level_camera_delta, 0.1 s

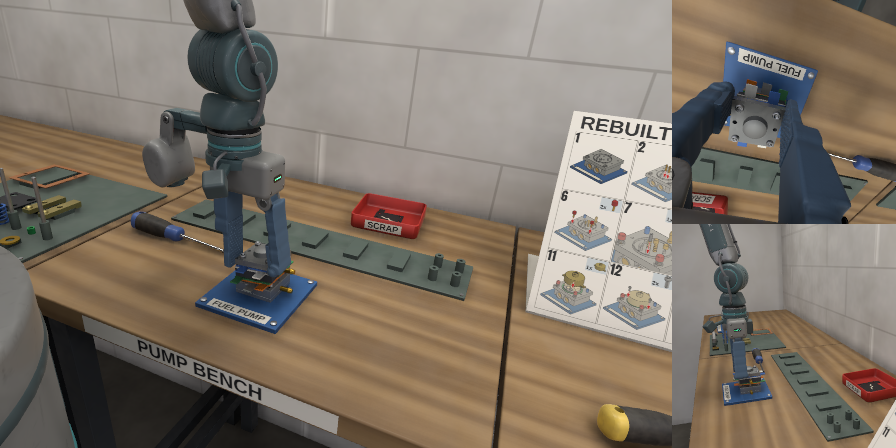R -113 308 524, -1 100 1, -92 -1 39, 55. Base. Camera 372, 3 43 90, 100 -7 0

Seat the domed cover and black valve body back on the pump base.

R500500500500500500490 B500500500
